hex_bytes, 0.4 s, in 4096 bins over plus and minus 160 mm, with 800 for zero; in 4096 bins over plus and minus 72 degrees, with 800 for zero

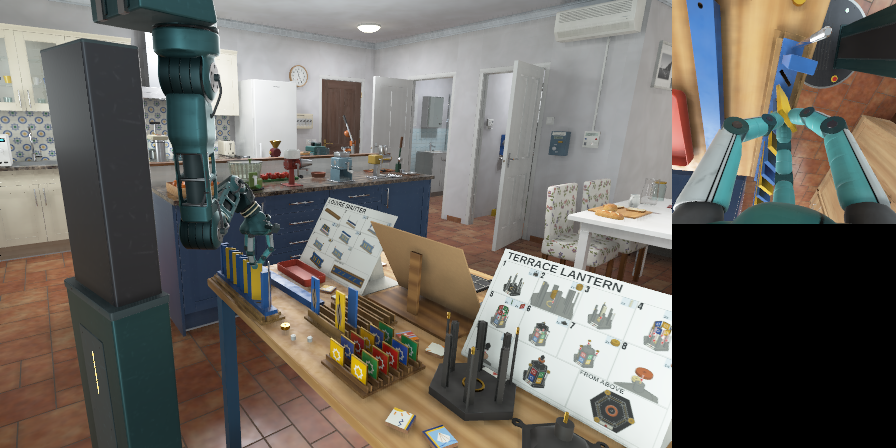R -240 435 1185, 0 100 -9, -94 -3 -34, 4, tips 0 -8 151, 13 7 153, -7 4 151. Base. Camera 589, 0 25 97, 100 -2 0

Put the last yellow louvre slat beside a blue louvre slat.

8268187FC800800800F4C8007698308B0871850748867849800800800
